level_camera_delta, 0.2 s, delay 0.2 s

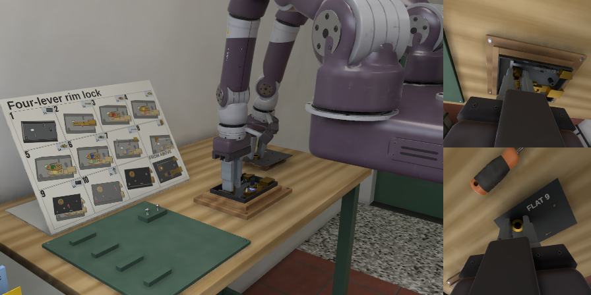R 109 394 1254, -11 97 20, 89 0 46, 26. L 30 390 984, 1 100 0, 61 0 79, 19. Base. Camera 424, 0 29 96, 100 -1 0

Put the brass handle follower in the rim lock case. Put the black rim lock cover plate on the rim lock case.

R500500500500500500474 L500504500500500500481 B500500500
